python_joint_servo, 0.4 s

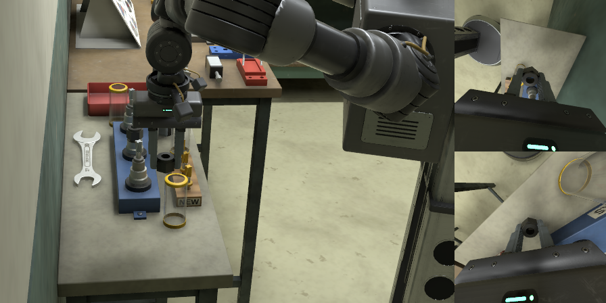R joints 101 14 -121 96 -61 8 0, 525 -130 15, 0 0 -100, 14 99 0, 29. L joints 127 44 -121 126 -71 19 94, 432 303 177, 0 0 -100, 96 27 0, 29. Torso joints 729. Base. Camera 210 1352 786, 10 -87 -48, -99 -15 7
right.servo_j([1.759, 0.236, -2.110, 1.678, -1.059, 0.131, -0.008])
right.gripper.move(0.029)
left.servo_j([2.225, 0.764, -2.117, 2.205, -1.244, 0.331, 1.636])
left.gripper.move(0.029)
torso.move(0.729)
base.move(0.000, 0.000, 0.000)

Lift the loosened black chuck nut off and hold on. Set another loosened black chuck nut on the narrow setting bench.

right.servo_j([1.758, 0.237, -2.110, 1.677, -1.058, 0.131, -0.010])
right.gripper.move(0.046)
left.servo_j([2.225, 0.762, -2.116, 2.204, -1.244, 0.332, 1.637])
left.gripper.move(0.000)
